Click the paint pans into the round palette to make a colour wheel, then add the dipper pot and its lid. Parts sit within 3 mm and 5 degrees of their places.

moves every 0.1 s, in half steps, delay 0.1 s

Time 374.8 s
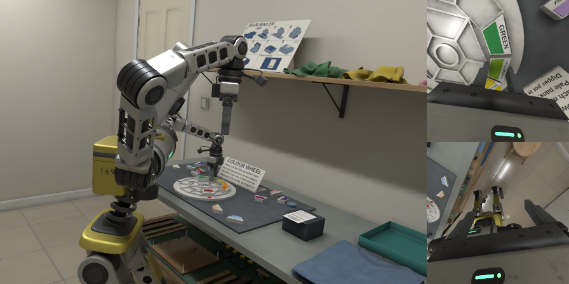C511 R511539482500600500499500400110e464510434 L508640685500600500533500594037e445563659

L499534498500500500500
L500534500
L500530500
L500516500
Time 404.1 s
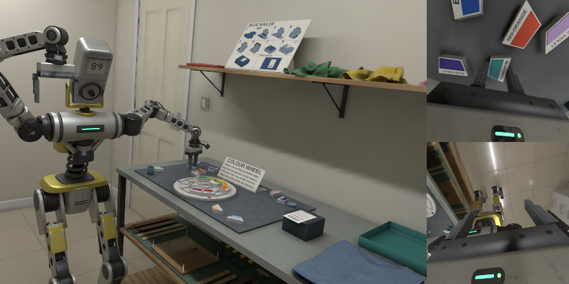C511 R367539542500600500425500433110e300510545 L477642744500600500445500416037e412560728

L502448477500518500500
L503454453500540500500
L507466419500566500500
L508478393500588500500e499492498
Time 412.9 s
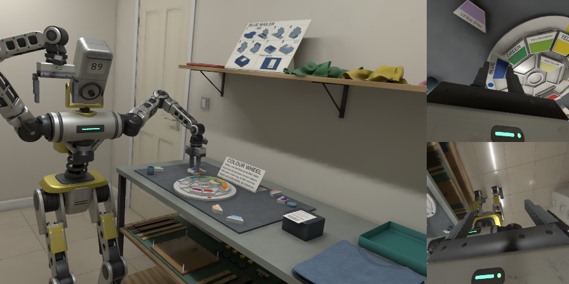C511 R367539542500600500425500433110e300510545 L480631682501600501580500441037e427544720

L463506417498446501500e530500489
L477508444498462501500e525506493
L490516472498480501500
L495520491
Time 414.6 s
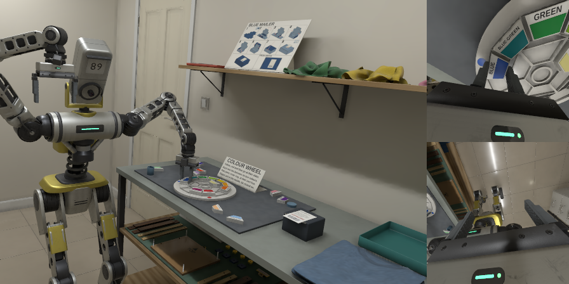C511 R366539542500600500426500433110e300510545 L474640669501600500594499467037e437546717

L500530500
L500514500
L500498500
L500496500
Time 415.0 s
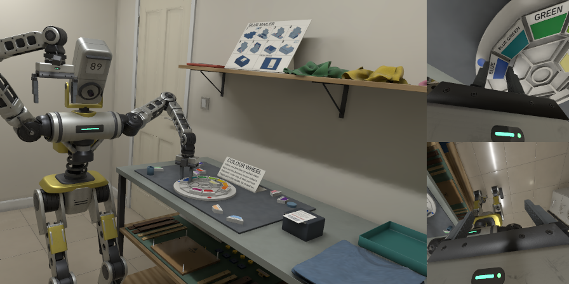C511 R367539542500600500425500433110e300510545 L474640669501600500594499467037e437546717

L500494500
hold
hold
L500494500501500502510
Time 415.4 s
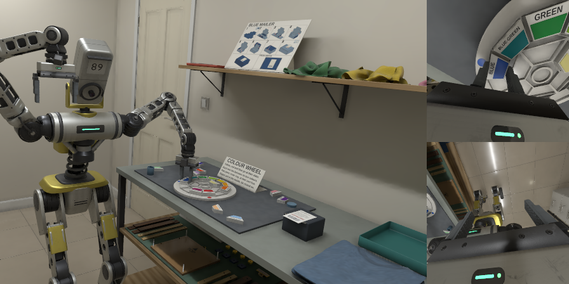C511 R367539542500600500425500433110e300510545 L474640669501600500594499467037e437546717

L500494500501500502509
hold
hold
L500502500500500500500
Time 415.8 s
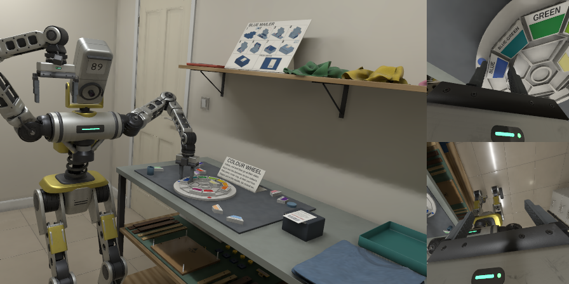C511 R367539542500600500425500433110e300510545 L474640669500600500594500467046e437546717

hold
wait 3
L500478500
L499460502500500500510
L502464520
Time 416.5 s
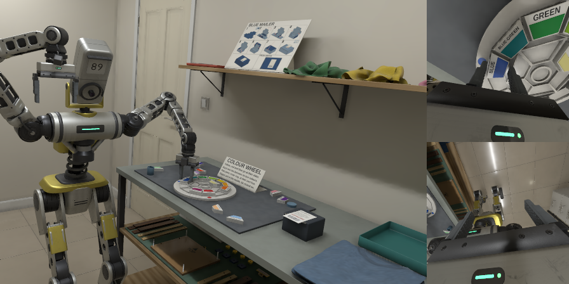C511 R367539542500600500425500433110e300510545 L474636669500600500594500467051e434544717

L507480544500502500500e464490511
L511490574500504500500e452490514
L512494599500504500500e446490514
L512498611500504500500e449494511
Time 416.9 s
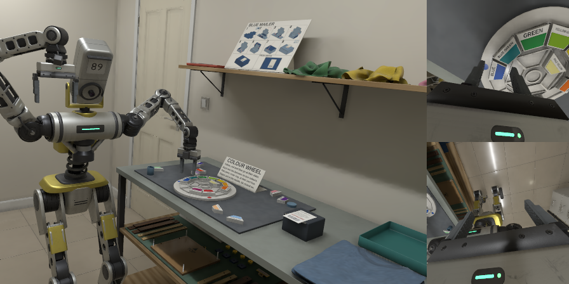C511 R367539542500600500425500433110e300510545 L476632681500600500594500465056e424542720

L515500614500504500500e457500510
L515500616500506500500e467506510
L513498617500506500500e474510510
L513500615502506499500e482520511
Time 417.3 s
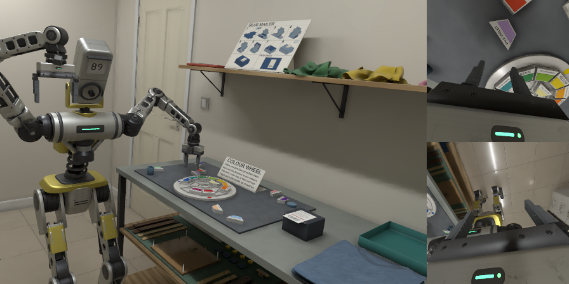C511 R367539542500600500426500433110e300510545 L479632706500600499593500462056e416543722

L513500615e491524511
L515500614502504499500e501528510
L515500614501506502500
L515500614500506500500
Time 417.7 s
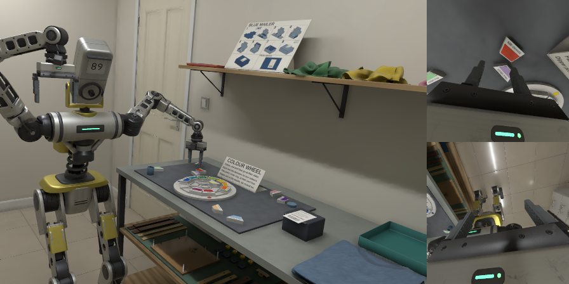C511 R367539542500600500425500433110e300510545 L481632731500600500591500459056e416549725

L515502614502506499500
L514510611
L513518602502504499500
L510526578
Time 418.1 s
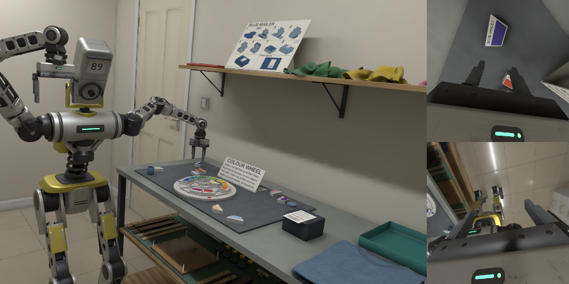C511 R367539542500600500425500433110e300510545 L484633756500600500590500456056e424558725

L509530552502502499500
L505520526
L502506508
hold
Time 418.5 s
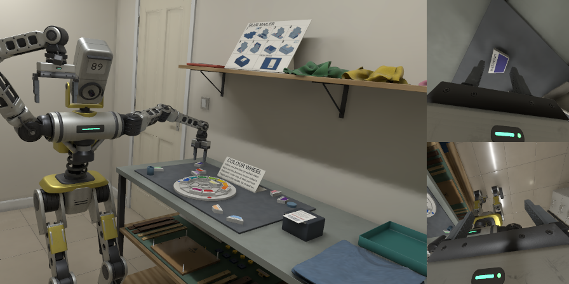C511 R367539542500600500425500433110e300510545 L485638765500600500589500455056e429564724

hold
L502514499500504500500
L503528497500506500500
L503528497
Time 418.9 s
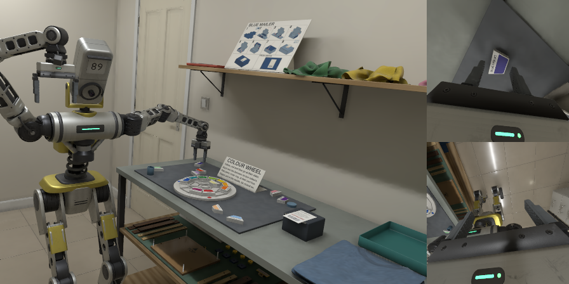C511 R367539542500600500425500433110e300510545 L486640765500600500588500453056e430565724

L500520500
hold
hold
L500500500
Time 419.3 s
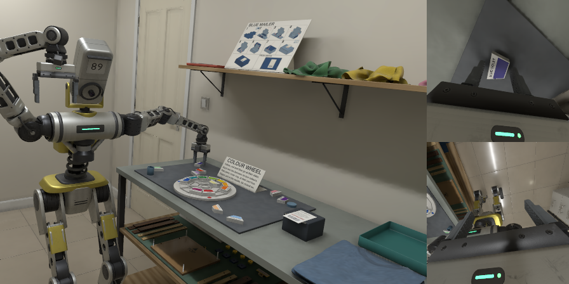C511 R367539542500600500425500433110e300510545 L486644765500600500588500453056e430567724

L500500500500500500460
L500500500500500500460
L500500500500500500460
hold
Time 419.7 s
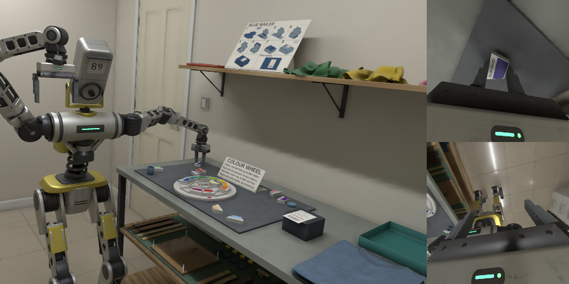C511 R367539542500600500425500433110e300510545 L486644765500600500588500453037e430567724

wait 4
L500478500
L501454496e488480503
L498448478500496500500
L493454456500492500500
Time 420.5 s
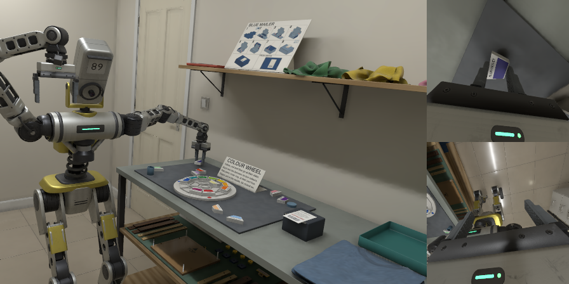C511 R367539542500600500425500433110e300510545 L486637764500600500588500453037e427562725

L491466428500488500500
L488478401498482501500
L486490387498480501500
L487496383500480500500e471460494
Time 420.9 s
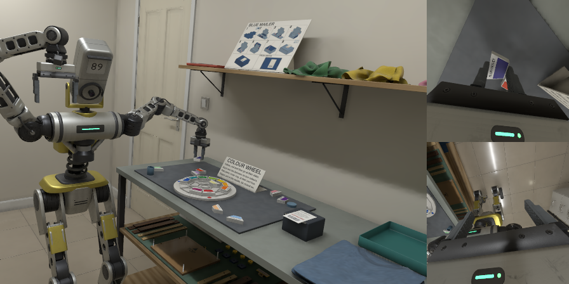C511 R367539542500600500425500433110e300510545 L484631747500600501593500463037e418550724

L487500383500478500500
L487502383498478501500
L486502381498480501500
L486502381498480501500
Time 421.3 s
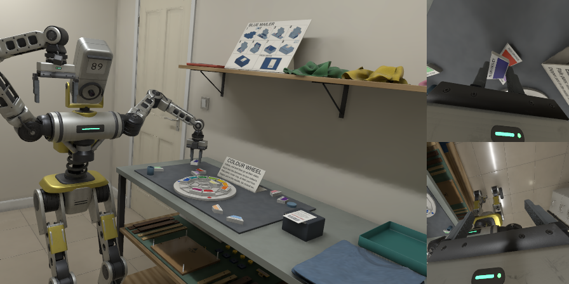C511 R367539542500600500425500433110e300510545 L481631721500600501597500478037e417542722

L485500384498478499500e515480487
L485500384498478499500e521486488
L487500383500478500500e533490486
L487502383500478500500
